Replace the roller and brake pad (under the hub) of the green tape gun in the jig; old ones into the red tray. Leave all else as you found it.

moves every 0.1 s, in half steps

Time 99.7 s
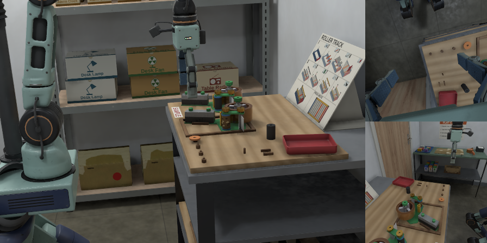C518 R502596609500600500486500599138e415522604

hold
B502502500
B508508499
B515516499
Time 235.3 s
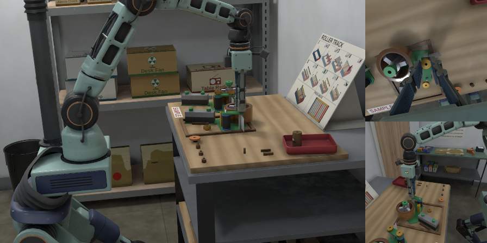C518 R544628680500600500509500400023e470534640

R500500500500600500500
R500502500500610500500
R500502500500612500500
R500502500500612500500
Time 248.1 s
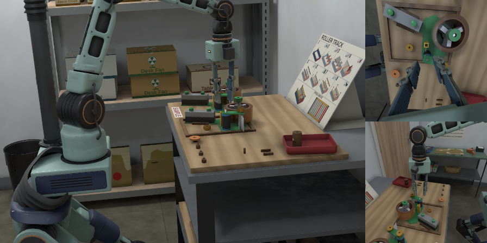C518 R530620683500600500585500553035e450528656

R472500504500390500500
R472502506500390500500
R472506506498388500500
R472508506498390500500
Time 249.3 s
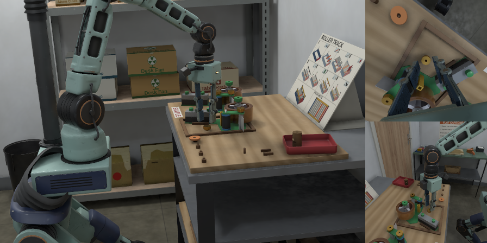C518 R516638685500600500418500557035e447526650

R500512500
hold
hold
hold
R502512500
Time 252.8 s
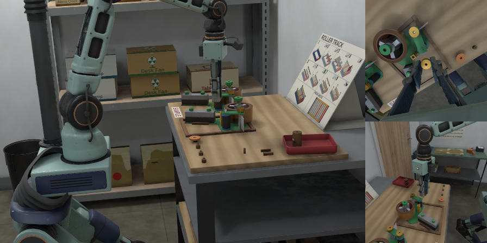C518 R526619682500600500485500401023e449526645

R514500496500422500500
R506500499502458498500
R502500500502474498500
R504500499500478500500
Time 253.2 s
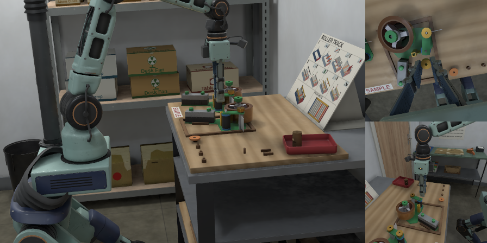C518 R527619682500600500519500402023e451526644

R504500498500478500500
R504502499500478500500
R502502500500478500500e512502484
R504504499498478500500e526504464
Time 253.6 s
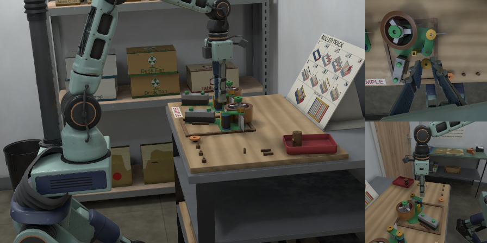C518 R528620682500600500535500406023e452526643

R504502498498478500500e532506452
R504502498500476500500e533510445
R504506499502472502500e541516438
R504510499502470502500e550524431
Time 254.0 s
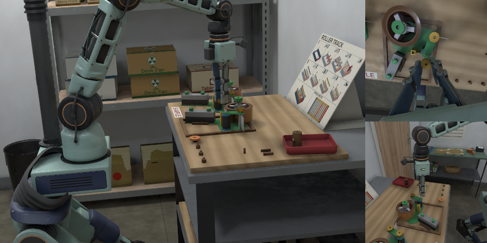C518 R529621681500600500553500415023e460529631

R504508499502476500500e539522445
Re519512473
hold
hold
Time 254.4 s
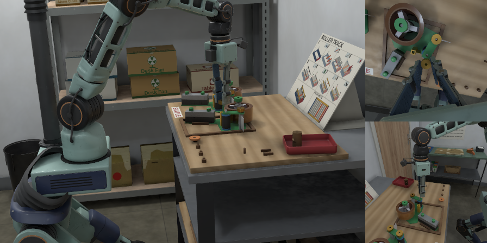C518 R529621681500600500559500419023e465531624

R502500500
R510510503e519512493
R519520504e535522488
R516522502e529518490
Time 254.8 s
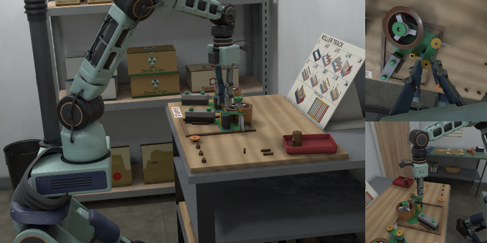C518 R532624681500600500559501419023e469534623

R506518501
R500516502
R498516500
R500510500
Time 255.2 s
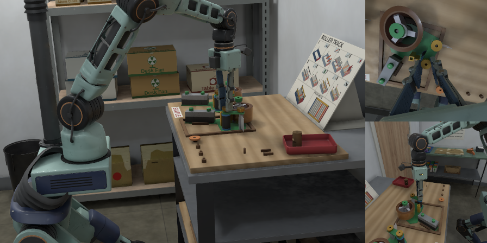C518 R532627682500600500559500419023e471535622

hold
hold
R500504500500546500500
R500504500500592500500
R500504500500608500500
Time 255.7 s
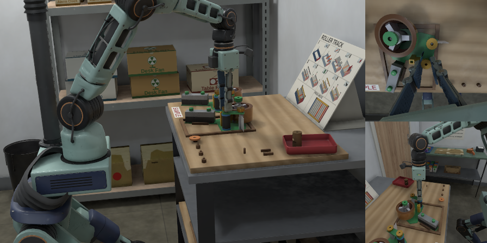C518 R532627682500600500530500404023e469534625

R500504500500612500500
R500504500500614500500
R500504500502614500500
R500504500502614500500
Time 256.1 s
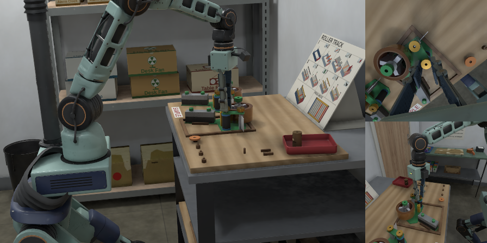C518 R532627682500600500459500409023e465531630

R500504500500614500500
R500504500500614502500
R500504500502612500500
R500502500500614500500
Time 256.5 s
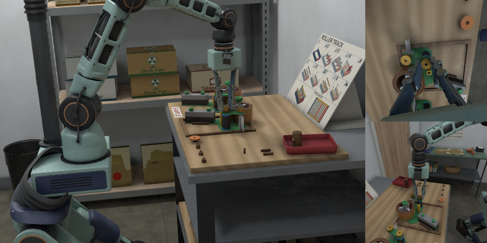C518 R532627682500600500402500480023e463530634

R500502500500614500500
R500502500500614500500
R500502500502612500500
R500502500502612500500
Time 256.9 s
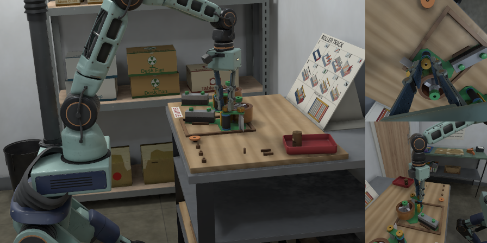C518 R532627682500600500414500551023e461529638

R500502500502612500500
R500502500500612502500
R500502500502610502500
R500502500502612500500
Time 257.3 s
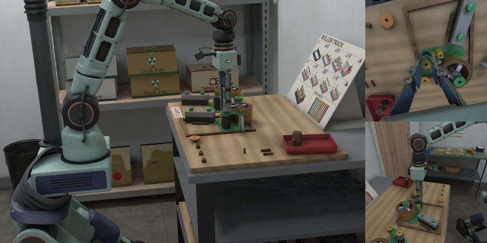C518 R532627682500600500491500600023e459529641

R500502500500612500500
R500502500502612500500
R500502500502612500500
R500502500502610500500
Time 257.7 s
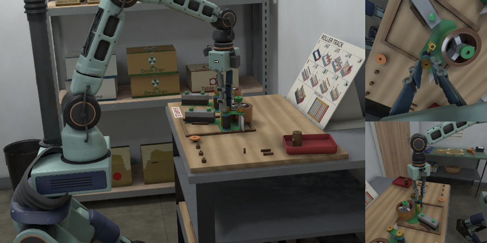C518 R532628682500600500567500574023e458529644

R500502500502612500500
R500502500500610500500
R500502500500614500500
R500502500502612500500
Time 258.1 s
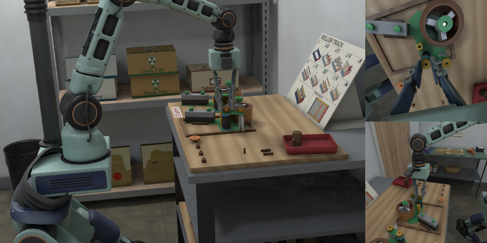C518 R532628682500600500600500499023e457529647

R500500500502612500500
R500500500500612500500
R500500500500606502500e501500506
R500500500500576502500
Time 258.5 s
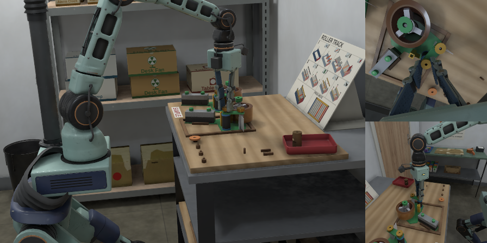C518 R532628682500600500568500427023e456528649

R500500500500548500500
R500502500500530500500e491502523
R500502500500528502500e482506549
R500504500500528502500e476510566
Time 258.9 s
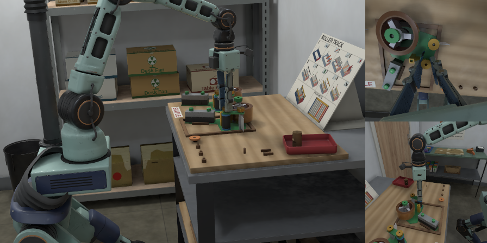C518 R532628682500600500543500410023e454529654

R500504500500526500500e477514570
R498504500500528500500e477518572
R500502500500526500500e480522565
hold
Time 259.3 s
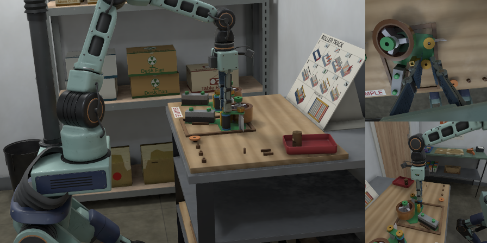C518 R532627681500600501524501403023e449533668

R500502500500504500500
hold
hold
R500502500500500500510
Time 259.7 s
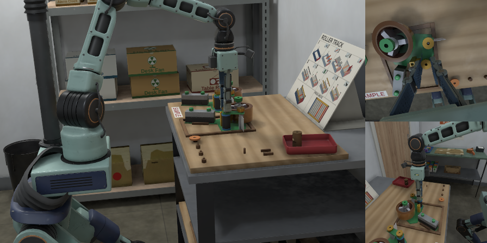C518 R532627681500600500522500403023e449533669

R500502500500500500509
hold
hold
R500500500500488500500
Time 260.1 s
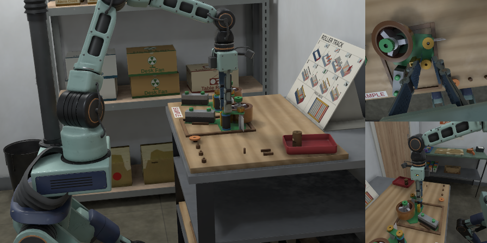C518 R532628681500600500522500403032e449533669

R500500500500448500500
R500498500500410498500
R500498500500392498500
R500500500500390500500
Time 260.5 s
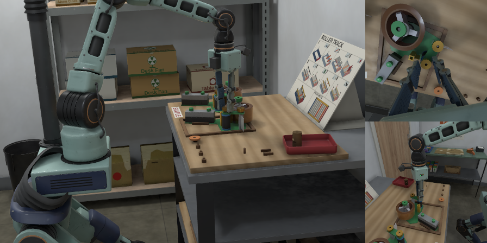C518 R532628682500600500571500430032e450531665

R502500500500388500500
R500500500500388500500
R500498500500390498500
R500500500500390498500
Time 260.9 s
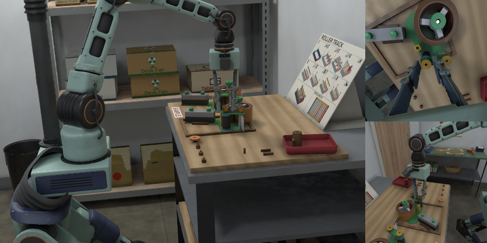C518 R532628682500600500600500505032e451530660

R500500498500388500500
R500500500500388500500e505498489
R500500500500390500500
R498500500500390500500
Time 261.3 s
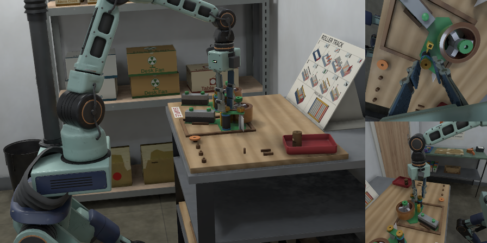C518 R532628682500600500562500579032e452529657

R500500498500390500500
R500500500500388498500
R500500500500388498500
R500498500498388500500
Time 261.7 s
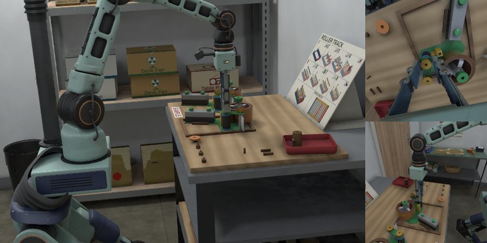C518 R532628682500600500495500600032e453529653

R502500500498388500500
R502500500500388500500
R500500500500388500500
R500500500500388500500
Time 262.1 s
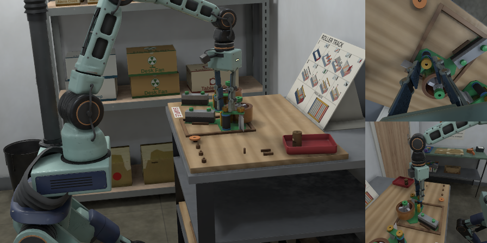C518 R532627681500600500416500554032e455529650

R500500500500390500500
R500500498500388500500
R500500500500388498500
R500500500500390498500e501498494
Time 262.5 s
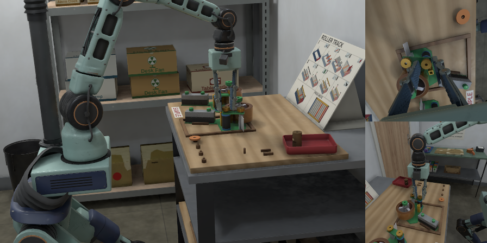C518 R532628681500600500404500473032e456529647

R500500500500390500500
R500500500500390500500
R500500500500388500500
R498500500500388500500
